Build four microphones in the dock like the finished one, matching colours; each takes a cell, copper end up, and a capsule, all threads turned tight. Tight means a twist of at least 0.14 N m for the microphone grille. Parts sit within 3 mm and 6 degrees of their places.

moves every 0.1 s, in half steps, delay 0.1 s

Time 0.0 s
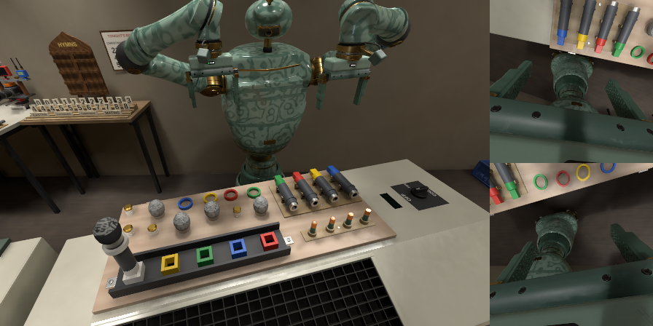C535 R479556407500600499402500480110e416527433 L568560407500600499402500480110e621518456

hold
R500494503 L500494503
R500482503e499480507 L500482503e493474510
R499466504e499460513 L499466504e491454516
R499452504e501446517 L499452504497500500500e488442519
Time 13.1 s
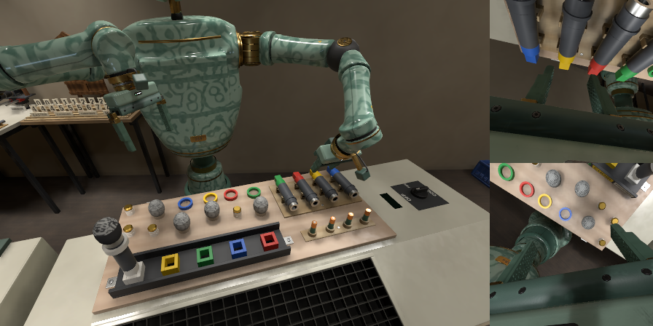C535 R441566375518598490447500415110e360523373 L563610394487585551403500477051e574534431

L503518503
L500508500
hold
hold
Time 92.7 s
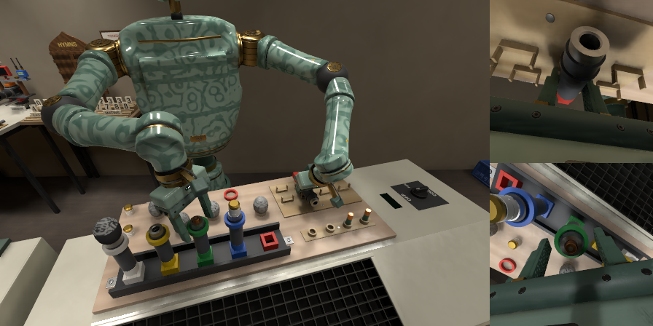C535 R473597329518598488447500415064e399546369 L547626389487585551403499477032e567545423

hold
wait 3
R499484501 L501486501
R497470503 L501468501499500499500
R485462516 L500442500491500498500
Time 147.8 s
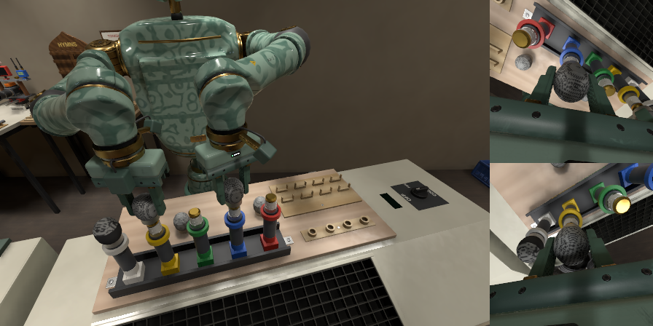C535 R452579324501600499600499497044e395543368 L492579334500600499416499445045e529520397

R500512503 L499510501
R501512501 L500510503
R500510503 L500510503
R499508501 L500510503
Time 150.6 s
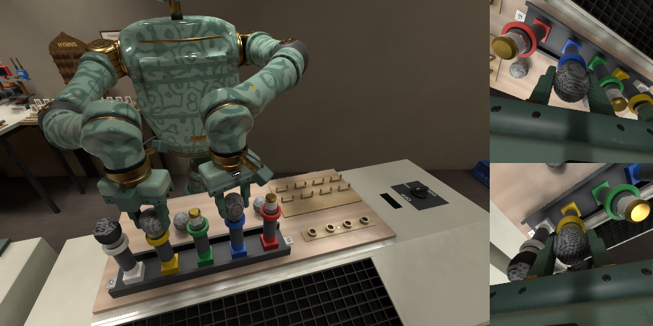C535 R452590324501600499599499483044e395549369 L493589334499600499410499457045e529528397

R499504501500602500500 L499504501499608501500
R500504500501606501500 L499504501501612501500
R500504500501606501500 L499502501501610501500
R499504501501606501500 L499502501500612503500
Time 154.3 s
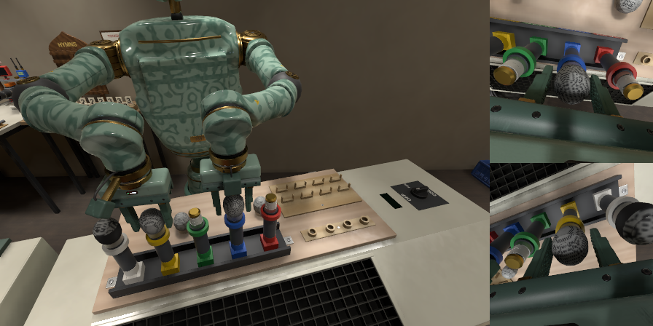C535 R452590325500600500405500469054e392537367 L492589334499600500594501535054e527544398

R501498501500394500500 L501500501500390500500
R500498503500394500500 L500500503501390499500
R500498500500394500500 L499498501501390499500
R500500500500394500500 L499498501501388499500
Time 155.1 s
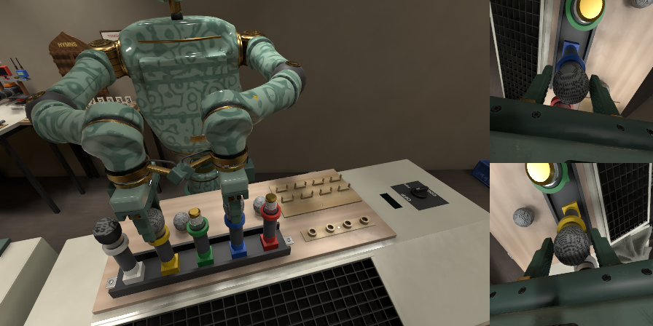C535 R452590325500600499531499405054e394545368 L492590334499600500460500591054e529537397

R500498500500394500500 L501498501500390500500
R501498501500392500500 L501500501503390500500
R500500503500394500500 L499498501503390500500
R499500501500394500500 L499498501501390499500
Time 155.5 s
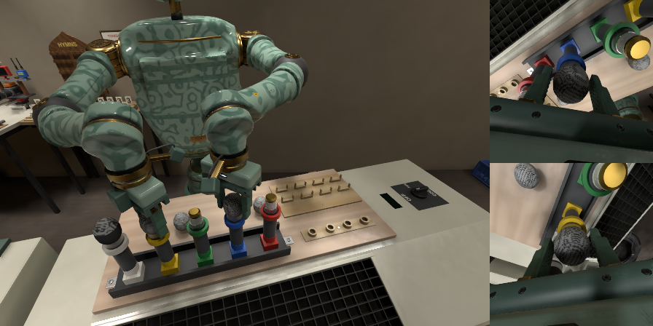C535 R452590325500600499593499464054e395548369 L492590334499600500403498523054e529533397

R500500500500394500500 L499498501501390499500
R500498500500394500500 L500498500500390500500
R500498500500394500500 L501498501500396500500
R500500503500394500500 L501498501500434500500
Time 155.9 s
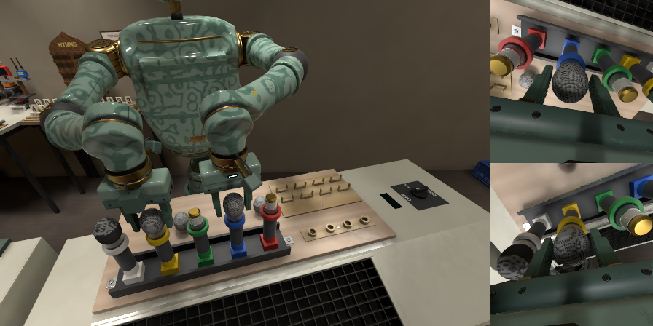C535 R452590324500600500595500530054e397551369 L492590334498600500411499455054e529530397

R500500503500394500500 L499500501500476500500
R500498500500392500500
R500498500500400500500
R500500500500438500500
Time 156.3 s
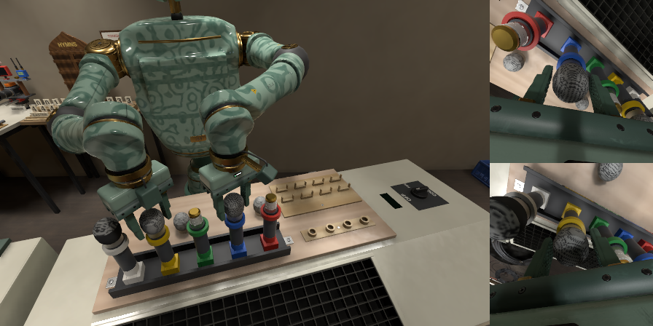C535 R452590324500600500546500589054e398554370 L492590334498600500421499438054e529529397

hold
hold
R500498503
R500498503500500500500
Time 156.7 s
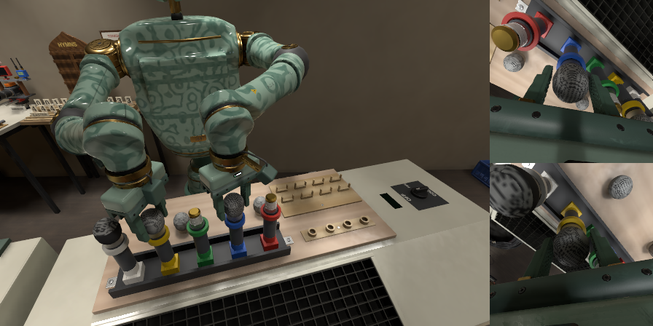C535 R452590324500600500529500596054e399554371 L492590334498600500421499439054e529529397

hold
R500498500500500500460 L501498501500500500460
R500496500499504499460 L501496501500502500460
R500494500499514499460 L503494503500510497460
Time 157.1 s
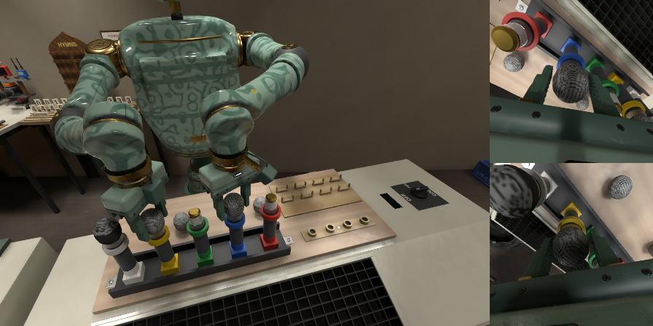C535 R452590324500600500529500596045e398554371 L492590334498600500421499439045e529529397

R500494500499550499490 L501494501499546499490e500496500
R499494501497586500490 L501494501499582499490
R499496501499604501490 L500496503500600500490
R499496501500602500500 L500498503500598500500
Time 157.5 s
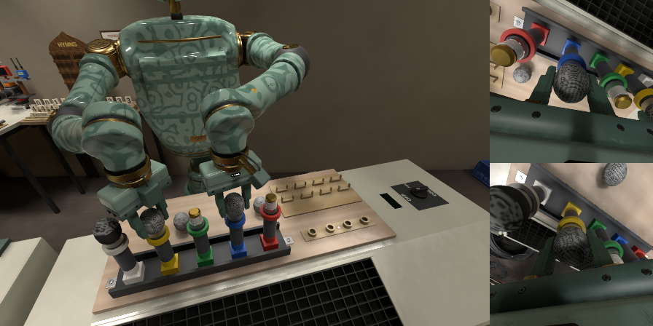C535 R452590325501600499567500574044e397552370 L493589334499600499403499475045e530531397

R500496500500580500500 L500498503500576500500
R500496500499552501500 L500498503500550500500
R500496503499538501500 L499498501500538500500
R499498501497536500500 L499498501500534500500
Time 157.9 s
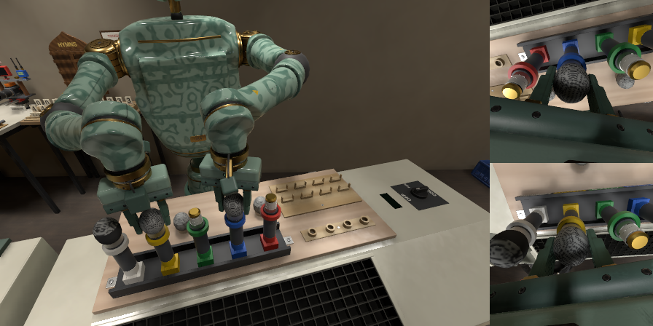C535 R452590324501600500595499530044e396550369 L493589334499600500403499525045e530533397

R499498501500536500500 L499498501499534499500
R499498501500540500500 L500498503500538500500
R499496501500566500500 L500498503500562500500
R499496501500592500500 L500498503500588500500
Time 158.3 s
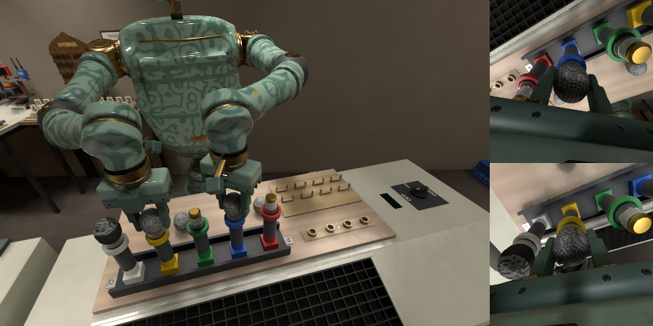C535 R452590324501600499600499500044e395548369 L493589334499600500415499552045e530535397

R499496501500606500500 L499498501500602500500
R500498503500610500500e497490497 L499498501500604500500
R500498503500610500500 L497498503500604500500
R500498503500608500500 L500498503500604500500
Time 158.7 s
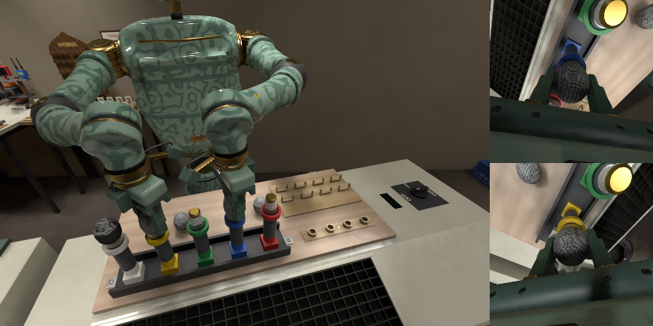C535 R452590324501600499571498430044e394546368 L493589334500600499472500596045e529539397

R499496501500608500500 L500498503501604501500
R499496501500610500500 L500498503501604501500
R499496501500608500500 L497498503501604501500
R499496501500608500500 L499498504500604500500
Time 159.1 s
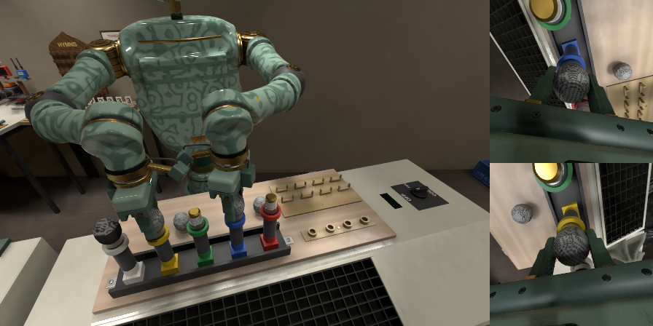C535 R452590324501600499500499400044e393542367 L493589334499600499546501589045e528542398

R500498503500608500500 L499498504500604500500
R500498503500608500500 L500496503500604500500
R500498503500610500500 L499496501500604500500
R499496501500610500500 L499498501500604500500
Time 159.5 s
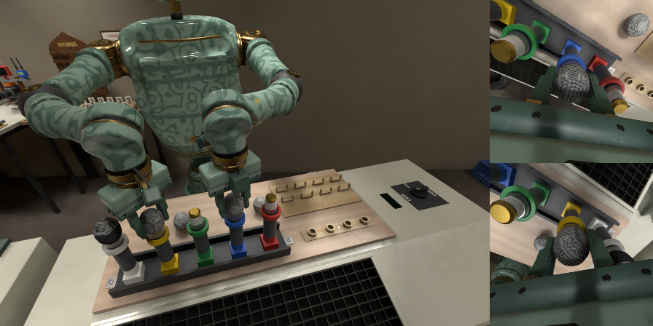C535 R452590324500600499428500431044e392538367 L493589334499600499595501531045e527545398

R499496501499608499500 L500498503500604500500
R499496501499608499500 L500498503500604503500
R499496501500608500500 L499498501501604501500
R499496501500608500500 L499498501500598500500
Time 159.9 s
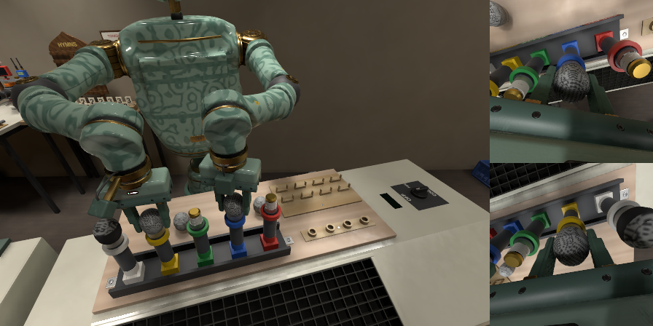C535 R452590324501600499401501513044e392534366 L493589334500600500586500448045e525548398

R500496503500608500500 L497498503499562501500
R499496501500602500500
R500496503499564501500
R499496501499524501500 L499496501501500501500
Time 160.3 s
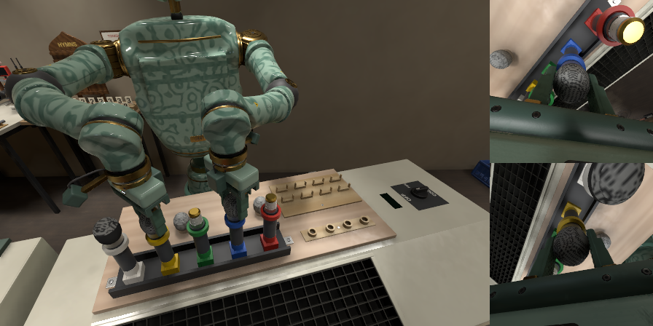C535 R452590324501600499429501570044e392530366 L493590334500600499569499427045e525549398

R497496503500504500500
hold
R500498503
R500498503500498500510 L499496504501498501510
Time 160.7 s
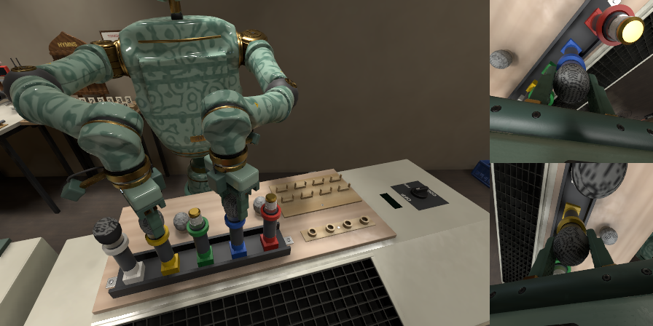C535 R452590324501600499432502573044e392530366 L493590334500600499569499427045e525549398

R500496503500484500500 L499496504501484501509
R499498501500466500500 L497496503501466501500
R499500501500436500500 L501498501500436500500
R500500500499408501500 L501500501500408500500
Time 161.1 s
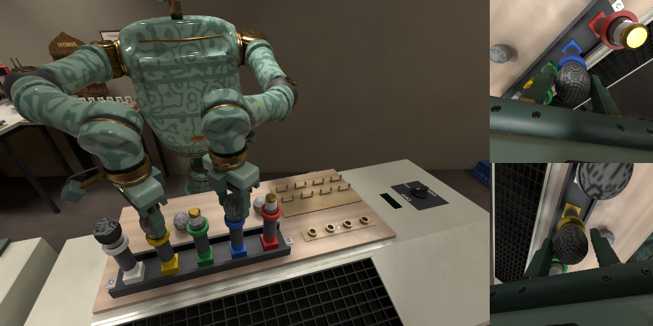C535 R452590324501600499420502560054e392532366 L492589334500600500580500440054e525548398

R501498501499394501500 L501500501500396500500e513482498
R500498503500394500500 L499500501500394500500
R499498501500394500500 L500498500500394500500
R499500501500394500500 L500498500500394500500
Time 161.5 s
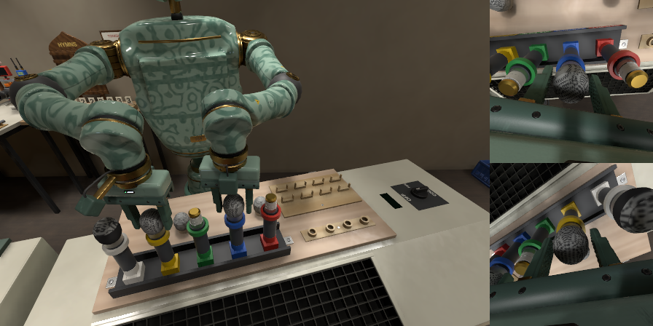C535 R452590324501600499401501488054e391536366 L493589334499600500599501512054e527545398

R501500501499394501500 L501498501501394499500
R501500501499394501500 L500498503501394499500
R500498500500394500500 L499498501499394499500
R499498501501394501500 L499498501499394499500
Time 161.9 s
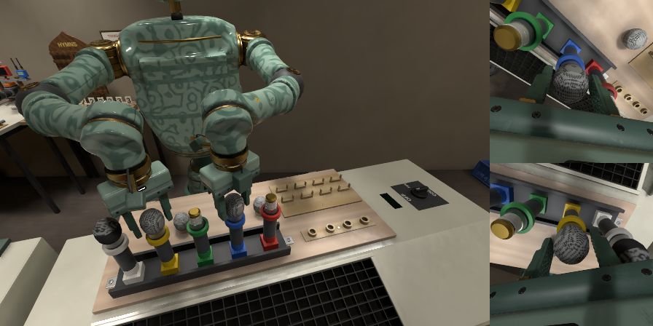C535 R452590324501600499446500416054e392540367 L493589334499600499553501585054e528542398

R500498503500394500500 L500500500500394500500
R501500501500394500500 L501498501500392500500
R500500500499394501500 L500498503500394500500
R501500501499394501500 L500498500500396500500
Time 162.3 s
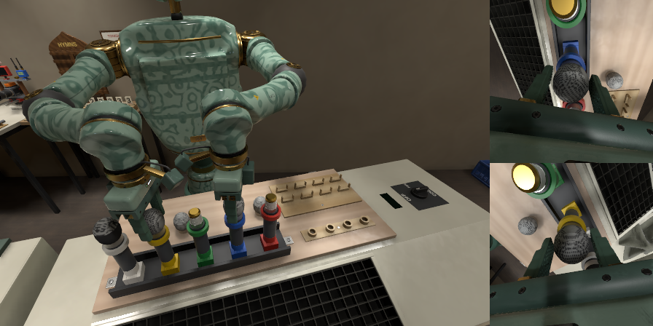C535 R452590324501600499521499402054e393544368 L493589335500600499478501598054e529539397

R500498500500394500500 L500498500500394500500
R499498501500394500500 L499498501500392500500
R499498501500394500500 L501498501500394500500
R501498501500394500500 L500500503501394501500e501476499
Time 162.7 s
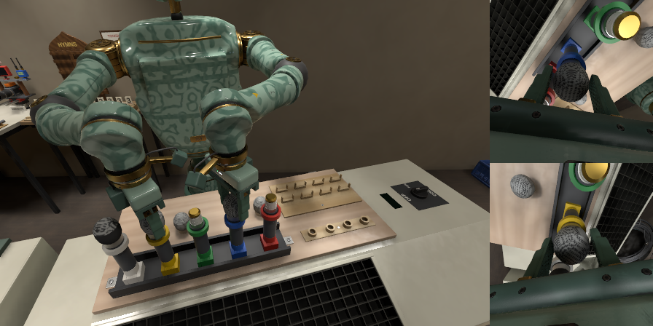C535 R452590324501600499578499438054e394547368 L493589334500600499421500562054e530535397

R501500501500394500500 L500498500500394500500
R500500500499394499500 L500498500500394500500
R499500501499394499500 L499498501500394500500
R500498500499394501500 L500498503500396500500
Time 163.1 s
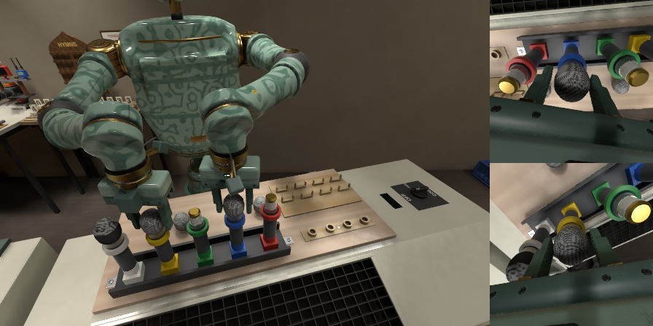C535 R452590324501600499599499511054e396550369 L493589334500600499401499488054e530531397

R501498501499394501500 L499498501500396500500
R501498501500394500500 L501500501500394500500
R499498501500394500500 L500498500500394500500
R499500501499400501500 L499498501500400500500
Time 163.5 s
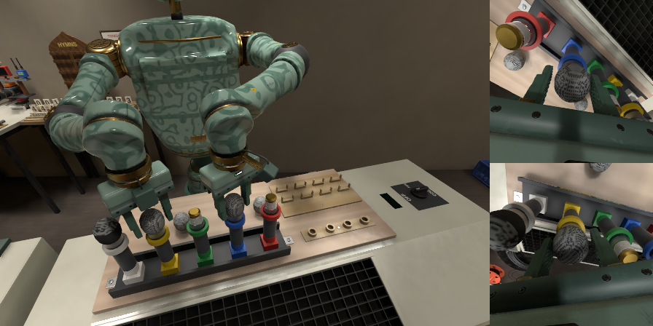C535 R452590324501600499562500578054e398553370 L493589334500600499438499422054e529527397

R500500500499438501500 L499498501500438500500
R501498501500478500500 L501498501500478500500
L500498500500496500500
hold
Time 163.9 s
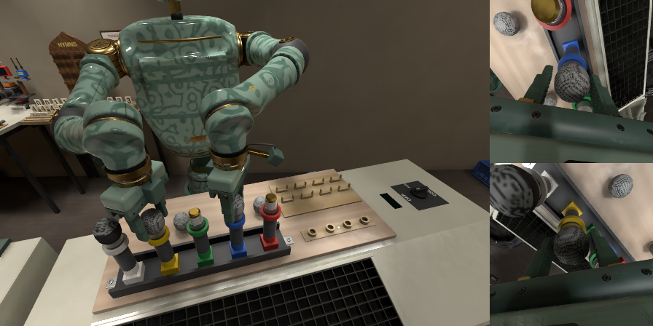C535 R452590324501600499529501596054e398554371 L493589334499600500471499404054e529526397

hold
R499500501500502500460 L500500503500504500460
R499500501500512500460 L500500503500514500460
R499500501500550500460 L499500501500550500460
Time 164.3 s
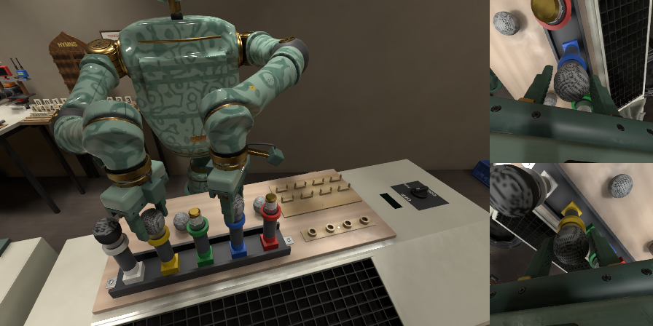C535 R452590324501600499533501595044e398554370 L493589334500600500468499405045e529526397

R499500501500588500490 L499500501500586500490e501508501
R499500501500606500490 L499500501500604500490
R499500501500608500490 L500500500500608500490
R500500500500608500500 L501500501501610501500
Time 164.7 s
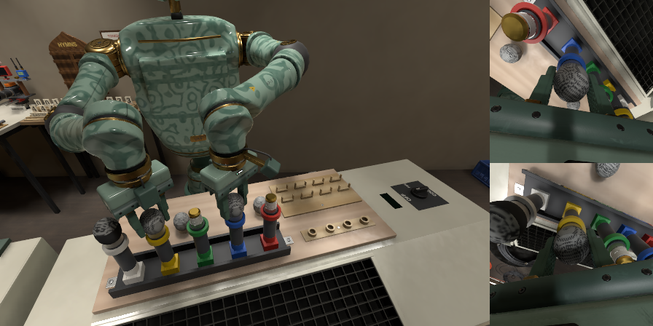C535 R452590324501600499586500550044e396551370 L493589334500600500414500449045e529529397

R500500500500608500500 L501500501500610503500
R499500501500608500500e493492496 L499500501499608501500
R499500501499608499500 L499500501500608500500
R499500501500610500500 L497500500500608500500
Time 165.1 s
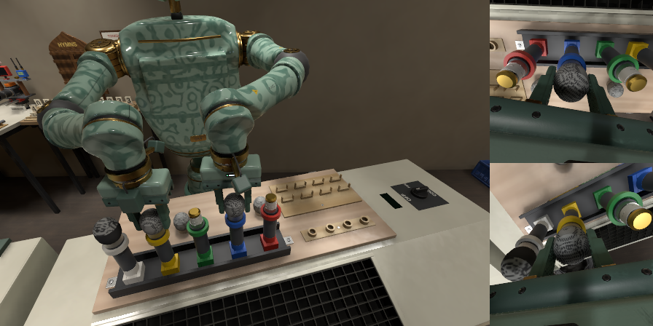C535 R452590324501600499599499483044e395548369 L493589334500600499401500517045e530533397

R499500501500608500500 L497500500500608503500
R500500503500608500500 L499500501500610503500
R500500503500608500500 L497500503500608503500
R499500501500610500500 L497500503501610501500
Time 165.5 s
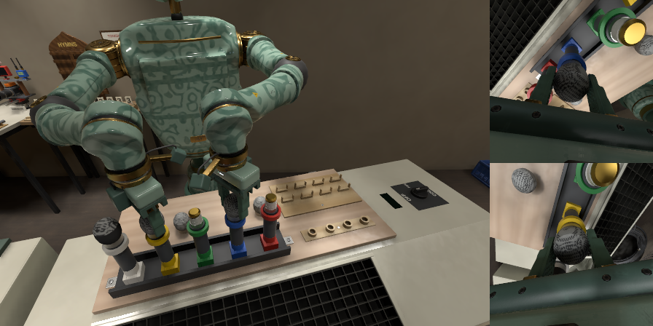C535 R452590324501600499557499418044e393544368 L493589334500600499443501582045e529538397

R499500501500610500500 L497502503501610501500
R499500501500608500500 L499502504501608501500
R499500501500608500500 L500502503501608501500
R500500500500610500500 L500502503503610500500e494508500
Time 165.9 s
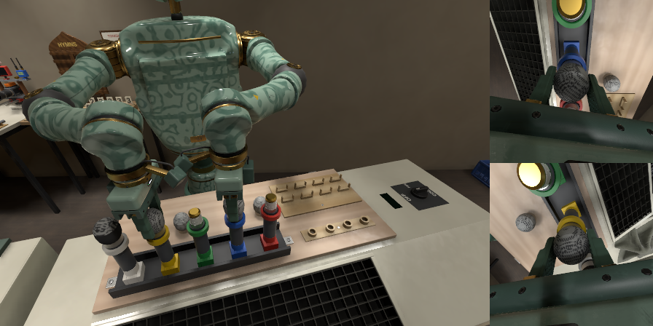C535 R452590324501600499481499402044e392540367 L493589334499600498519502598045e529541398

R500502500500610500500 L500502503503610500500
R499502501500608500500 L500502503503608500500
R499502501500608500500 L500502503501608499500
R499502501500610500500 L500502503501610499500
